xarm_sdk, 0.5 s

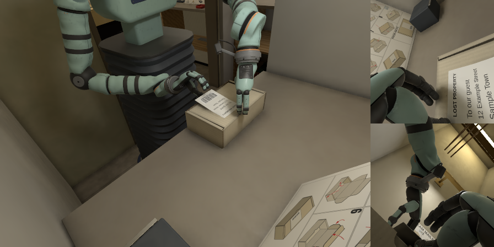R 406 -138 940, 95 -5 -31, 31 -1 95, 22, tips 12 21 104, 17 56 105, 3 55 105. L 528 -129 925, -6 7 -100, -55 83 9, 30, tips 13 -18 104, 17 -60 105, 4 -61 105. Base. Camera 775 -571 1286, -57 52 -63, 74 66 -12
right.set_servo_cartesian([406.2, -137.7, 939.7, 107.9, 0.1, 87.2])
right.set_gripper_position(235)
right.move_thumb(12.4, 20.7, 104.1)
right.move_index(17.4, 55.7, 105.5)
right.move_middle(3.3, 55.4, 104.9)
left.set_servo_cartesian([527.8, -129.3, 925.2, 174.7, -0.4, -146.2])
left.set_gripper_position(314)
left.move_thumb(12.6, -18.1, 104.4)
left.move_index(17.5, -59.7, 104.7)
left.move_middle(3.7, -61.1, 105.5)
base.move(0.0, 0.0, 0.0)

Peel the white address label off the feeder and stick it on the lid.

right.set_servo_cartesian([410.6, -138.5, 938.9, 108.0, 0.1, 87.2])
right.set_gripper_position(197)
right.move_thumb(12.7, 19.7, 104.5)
right.move_index(17.4, 49.7, 105.5)
right.move_middle(3.3, 51.4, 104.9)
left.set_servo_cartesian([526.8, -126.5, 930.5, 174.3, 0.0, -146.0])
left.set_gripper_position(374)
left.move_thumb(12.5, -18.2, 104.4)
left.move_index(17.5, -71.2, 106.3)
left.move_middle(3.6, -61.6, 105.5)
base.move(0.1, -0.1, 0.0)
